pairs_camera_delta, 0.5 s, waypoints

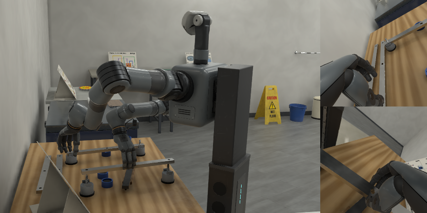R -136 254 1593, 3 97 25, 41 22 -89, 24, tips 18 28 123, 25 68 124, 6 69 124, -14 68 121. L -388 195 1581, -3 97 22, 66 19 -73, 44, tips 16 -16 124, 26 -77 124, 6 -76 124, -15 -77 121. Base. Camera 712, 3 -98 -22

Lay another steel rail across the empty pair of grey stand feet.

R: position x=-1 y=+4 z=+2 rotation rx=+0.1 ry=-0.2 rz=-0.3 grip=-15 thumb thumb_x=+3 thumb_y=+27 thumb_z=-10 index index_x=-1 index_y=-16 index_z=-5 middle middle_x=+0 middle_y=-8 middle_z=-2 ring ring_x=+0 ring_y=-3 ring_z=-1 | L: position x=+0 y=+0 z=+0 thumb thumb_x=+0 thumb_y=+0 thumb_z=+0 index index_x=+0 index_y=-1 index_z=+0 middle middle_x=+0 middle_y=-1 middle_z=+0 ring ring_x=+0 ring_y=+0 ring_z=+0 | base forward=+0 left=+0 turn_left=+0.0
